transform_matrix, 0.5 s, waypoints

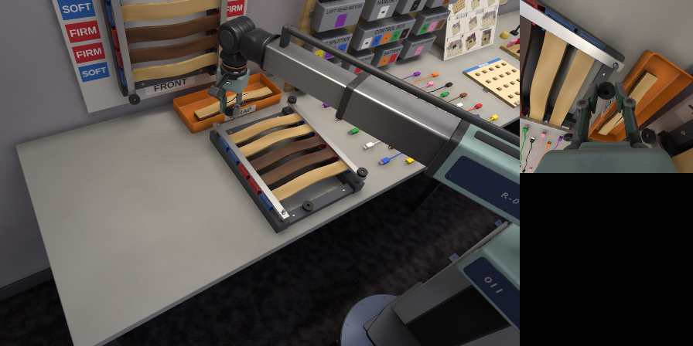R 321 -779 875, 0 0 -100, 55 -83 0, 29. Base. Camera 726 -148 1517, -43 -47 -77, -84 53 14
matrix: 0.834 0.551 0.002 0.321 0.551 -0.834 -0.001 -0.779 0.001 0.001 -1.000 0.875; gripper: 0.029
base: 0.000 0.000 0.000

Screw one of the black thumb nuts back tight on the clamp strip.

matrix: 0.012 1.000 0.000 0.353 1.000 -0.012 0.001 -0.779 0.001 0.000 -1.000 0.875; gripper: 0.000
